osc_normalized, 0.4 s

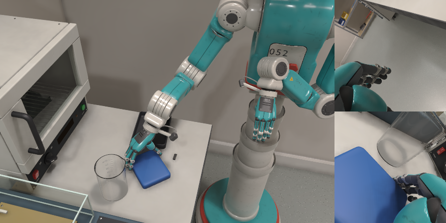R 343 -319 11, 11 13 -99, 69 -73 -1, 63, tips 10 -17 77, 14 74 80, 3 73 81, -8 72 79, -18 65 69. L 203 -41 70, -4 0 -100, -100 0 4, 63, tips 10 8 81, 14 -69 82, 3 -70 83, -8 -70 80, -19 -69 68. Camera 845 -122 671, -72 -19 -67, -25 97 -1

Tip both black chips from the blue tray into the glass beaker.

[0.002, -0.002, 0.015, 0.000, 0.000, 0.000, -0.95, -0.001, 0.095, 0.020, 0.002, -0.062, 0.012, 0.000, -0.037, 0.006, 0.003, -0.009, 0.003, 0.000, 0.000, 0.000, 0.000, 0.000, 0.000, 0.000, 0.000, 0.000, -1.00, 0.000, 0.000, 0.000, 0.000, 0.000, 0.000, 0.000, 0.000, 0.000, 0.000, 0.000, 0.000, 0.000, 0.000, 0.000]
